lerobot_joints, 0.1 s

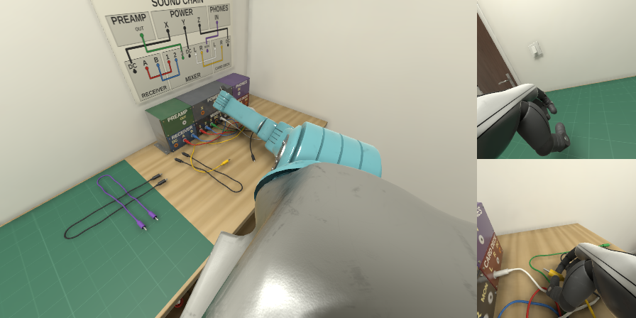R joints 19 54 11 70 3 -93 140, 363 -770 45, 34 -49 -80, -88 -47 -8, 0, tips 19 39 105, 18 60 107, 6 46 62. L joints 31 54 -31 130 17 -69 78, 525 242 119, 38 -28 -88, -90 -32 -29, 12, tips 17 -28 107, 17 -66 108, 6 -44 74. Torso joints 274. Base. Head -68 45. Camera 112 -75 512, 26 -66 -71, -93 -37 0
{"right_j1.pos": 18.9, "right_j2.pos": 54.4, "right_j3.pos": 10.6, "right_j4.pos": 70.5, "right_j5.pos": 2.9, "right_j6.pos": -93.3, "right_j7.pos": 139.6, "right_grip.pos": 0, "right_thumb_x.pos": 19.0, "right_thumb_y.pos": 39.3, "right_thumb_z.pos": 105.4, "right_index_x.pos": 18.1, "right_index_y.pos": 60.1, "right_index_z.pos": 107.0, "right_middle_x.pos": 6.4, "right_middle_y.pos": 45.6, "right_middle_z.pos": 61.9, "left_j1.pos": 30.5, "left_j2.pos": 53.8, "left_j3.pos": -31.1, "left_j4.pos": 130.1, "left_j5.pos": 16.6, "left_j6.pos": -68.6, "left_j7.pos": 77.9, "left_grip.pos": 12, "left_thumb_x.pos": 17.5, "left_thumb_y.pos": -28.1, "left_thumb_z.pos": 106.7, "left_index_x.pos": 17.5, "left_index_y.pos": -66.2, "left_index_z.pos": 107.8, "left_middle_x.pos": 6.0, "left_middle_y.pos": -43.6, "left_middle_z.pos": 73.8, "t1.pos": 274.2, "forward.pos": 0.0, "left.pos": 0.0, "turn_left.pos": 0.0, "pan.pos": -68.0, "tilt.pos": 45.0}

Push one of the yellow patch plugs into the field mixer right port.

{"right_j1.pos": 9.2, "right_j2.pos": 55.8, "right_j3.pos": 19.2, "right_j4.pos": 76.2, "right_j5.pos": 11.7, "right_j6.pos": -84.8, "right_j7.pos": 130.2, "right_grip.pos": 0, "right_thumb_x.pos": 19.9, "right_thumb_y.pos": 51.3, "right_thumb_z.pos": 97.5, "right_index_x.pos": 20.2, "right_index_y.pos": 47.8, "right_index_z.pos": 100.5, "right_middle_x.pos": 6.4, "right_middle_y.pos": 45.5, "right_middle_z.pos": 62.0, "left_j1.pos": 30.5, "left_j2.pos": 53.7, "left_j3.pos": -31.2, "left_j4.pos": 130.1, "left_j5.pos": 16.6, "left_j6.pos": -68.7, "left_j7.pos": 77.8, "left_grip.pos": 12, "left_thumb_x.pos": 16.7, "left_thumb_y.pos": -28.0, "left_thumb_z.pos": 106.7, "left_index_x.pos": 17.1, "left_index_y.pos": -66.4, "left_index_z.pos": 107.6, "left_middle_x.pos": 5.7, "left_middle_y.pos": -43.9, "left_middle_z.pos": 73.8, "t1.pos": 274.2, "forward.pos": 0.0, "left.pos": 0.0, "turn_left.pos": 0.0, "pan.pos": -68.0, "tilt.pos": 45.0}
